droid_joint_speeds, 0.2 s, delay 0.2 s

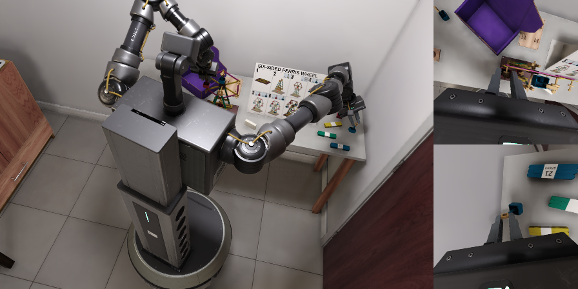R joints 96 26 -128 37 -75 -2 71, 671 -566 88, 8 -55 -83, -52 69 -50, 15. L joints 128 9 -112 128 -70 4 41, 460 111 206, 36 10 -93, 27 -96 0, 21. Torso joints 561. Base. Camera -501 -404 1174, 54 25 -80, 47 -88 5

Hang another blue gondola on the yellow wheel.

[0.09, -0.01, -0.09, 0.06, -0.05, 0.57, -1.07, 0.89, 0.00, 0.00, 0.00, 0.00, 0.00, 0.00, -0.01, 0.83, 0.000, 0.000, 0.000, 0.00]
